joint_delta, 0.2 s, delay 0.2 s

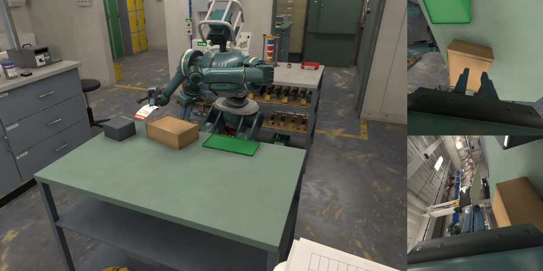R joints 17 37 -20 125 -131 30 -90, 503 -104 147, 74 67 -1, -2 2 -100, 0. L joints 110 37 -101 82 -60 81 -48, 522 140 161, -1 -33 -94, 100 -1 -1, 28. Torso joints 252. Base. Camera 1467 1010 706, -69 -56 -45, -62 78 -3

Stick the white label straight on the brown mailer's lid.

R462307433551254597533499 L500500500501500499500500
